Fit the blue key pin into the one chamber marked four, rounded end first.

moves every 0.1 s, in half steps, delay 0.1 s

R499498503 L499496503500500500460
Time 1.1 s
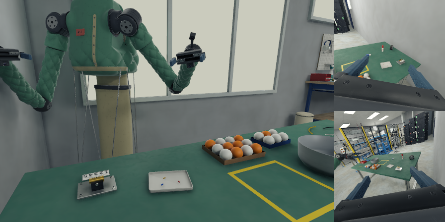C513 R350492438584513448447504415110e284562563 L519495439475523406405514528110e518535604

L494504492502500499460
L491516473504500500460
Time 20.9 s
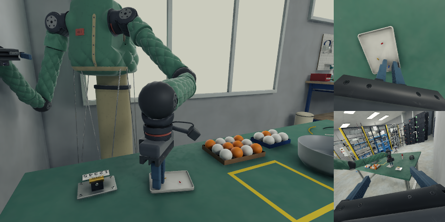C513 R350492438584513448447505415110e284562564 L495575355500600500468500405010e521514480

hold
L499496503500500500497
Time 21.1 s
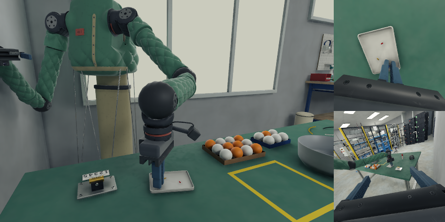C513 R350492438584513448447505415110e284562564 L495575355500600500467500405007e521514479

hold
hold
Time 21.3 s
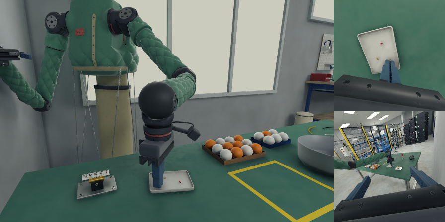C513 R350492438584513448447505415110e284562564 L495575355500600500467500405002e521514480

hold
hold
L494480502500508500500
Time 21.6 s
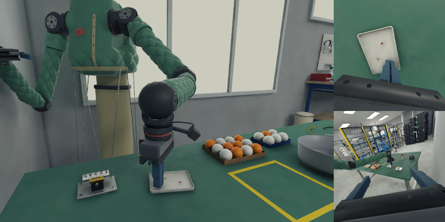C513 R350492438584513448447505415110e284562564 L495575355500600500467500405002e521514480

L489464505499520498500
L481456506493540490500
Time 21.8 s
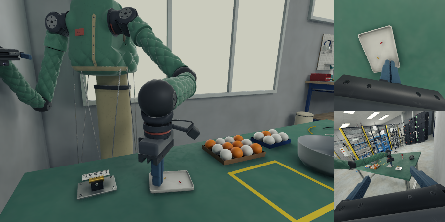C513 R350492438584513448447505415110e284562564 L494571356502600499457500410002e522512479

L471458508488556481500e515486500
L461462510481558476500e519490509
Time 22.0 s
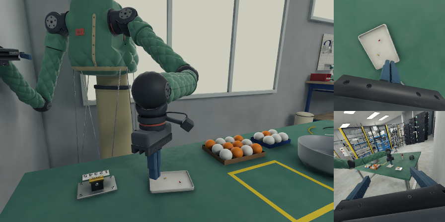C513 R350492438584513448447505415110e284562564 L491567356507600495443500418002e525510480

L454466513475558472500
L451472517468556472500
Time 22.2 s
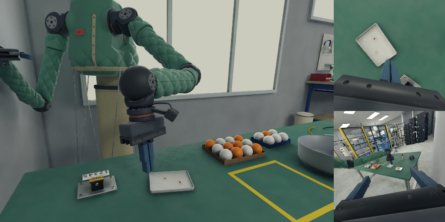C513 R350492438584513448447505415110e283562564 L486564357515597483426500433002e529509483

L449476518466556476500
L447480518463558481500
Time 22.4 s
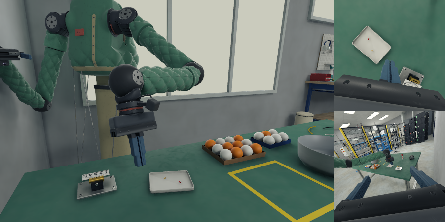C513 R350492438584513448447505415110e284562564 L481561359519592466413500451002e534507487

L445484519463556485500
L445488519458558490500
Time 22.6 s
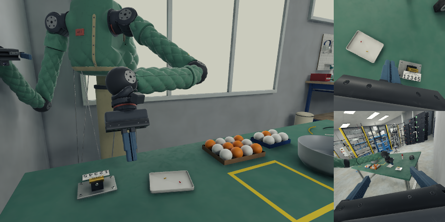C513 R350492438584513448447505415110e284562564 L475560361515585450404500471002e539505492

L451490517456558493500
L456494515458556498500
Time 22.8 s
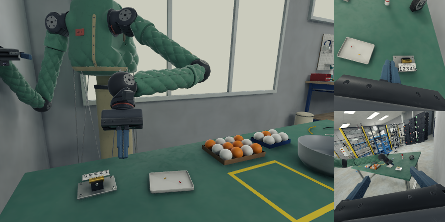C513 R350492438584513448447505415110e284562564 L469559363505575434400500493002e544503498

L460498513460556502500
L469500509462552508500
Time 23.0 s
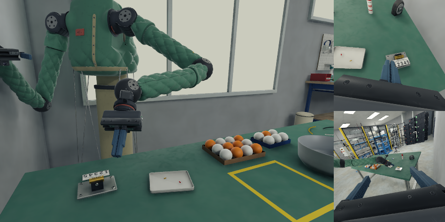C513 R350492438584513448447505415110e283562564 L465559364489565424401501515002e548501503

L480500504467546510500e511506536
L490500502475534508500e499520529
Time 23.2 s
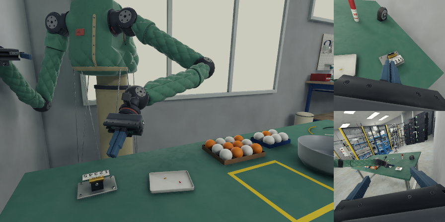C513 R350492438584513448447505415110e283562564 L462560365470553420406500535002e550501508

L496500502483522507500e496516517
L498498501491512504500
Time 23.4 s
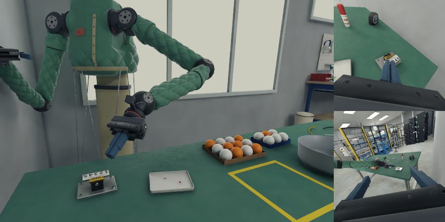C513 R350492438584513448447505415110e284562564 L462560365465548420409500540002e550503511

hold
hold
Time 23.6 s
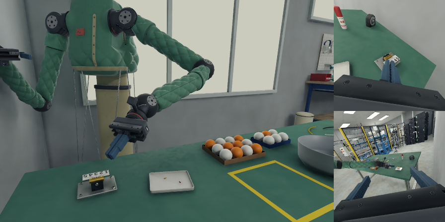C513 R350492438584513448447505415110e284562564 L462560365463547420409500542002e550503511

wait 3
L497498499
hold
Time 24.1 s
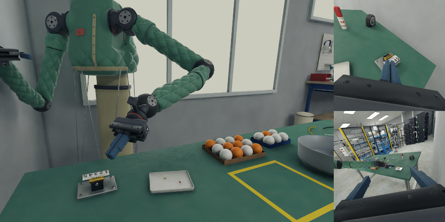C513 R350492438584513448447505415110e284562564 L462560365463547420409500542002e550503511

hold
hold
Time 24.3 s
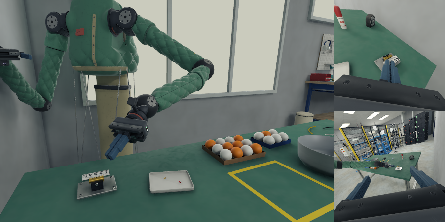C513 R350492438584513448447505415110e283562564 L462560364463547420409500542002e550503511

L491498489491500504500e476540504
L484498474482500508500e451576512
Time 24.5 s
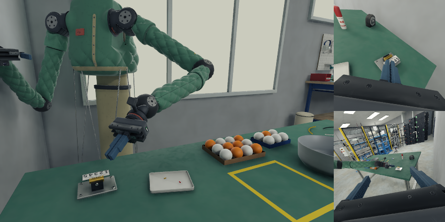C513 R350492438584513448447505415110e283562564 L462560364463546419409500542002e548506511

L481502467476500510500e434596518
L482500462471500513500e419602520
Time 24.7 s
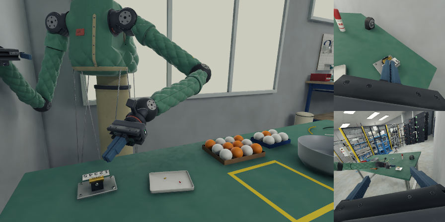C513 R350491438584513448447505415110e283562564 L459560359460536415409500542002e542516514

L482506469468500516500
L487506475467498514500
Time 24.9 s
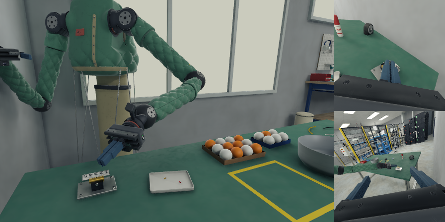C513 R350492438584513448447505415110e283562564 L457561356459527413410500543002e533526516

L492506486474498511500
L493504494482500508500
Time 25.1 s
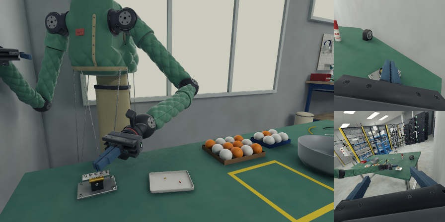C513 R350492438584513448447505415110e284562564 L456563353458513410409500542002e526533518

L496500495489500505500
L497502497494498502500
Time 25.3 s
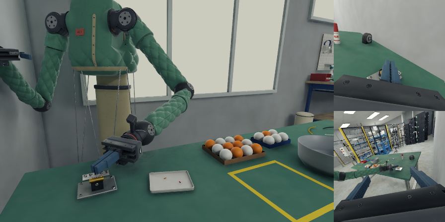C513 R350492438584513448447505415110e284562564 L456563353458509410409500543002e523535518

L497500499
hold
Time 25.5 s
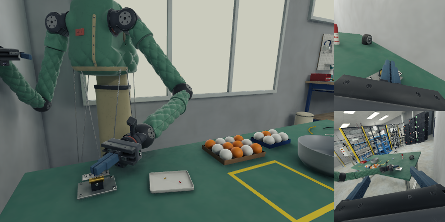C513 R350492438584513448447505415110e284562564 L456564352458507409409500542002e522537519

hold
hold
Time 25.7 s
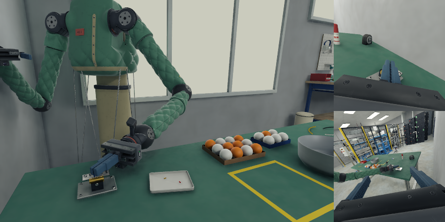C513 R350492438584513448447505415110e284562564 L456564352458507409409500542002e522537519

L498500501e504492485
Le504492485
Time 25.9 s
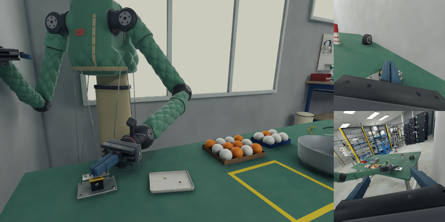C513 R350492438584513448447505415110e284562564 L456564352458507409409500542002e522536518

L501500502
L499500503
